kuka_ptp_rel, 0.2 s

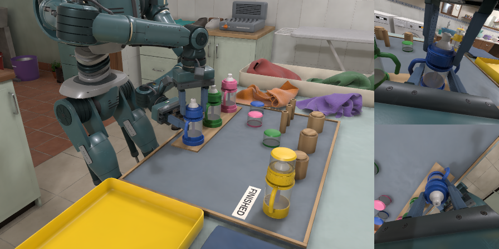R joints 92 37 -102 101 -90 79 -77, 457 -146 922, -1 0 -100, -64 -77 0, 54. L joints 46 -3 -100 86 -35 -83 -83, 453 -145 875, 97 -20 -17, -20 -98 0, 54. Torso joints 407. Base. Camera 859 -919 1291, -43 79 -43, 88 48 0

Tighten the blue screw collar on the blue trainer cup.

R: PTP_REL {A1 0.52, A2 0.34, A3 -0.54, A4 0.44, A5 0.33, A6 -0.81, A7 22.37}
R: GRIP(46.7)
L: PTP_REL {A1 0.05, A2 0.04, A3 0.06, A4 0.18, A5 0.05, A6 -0.07, A7 -0.12}
L: GRIP(44.1)
SET_torso({t1 -0.9})
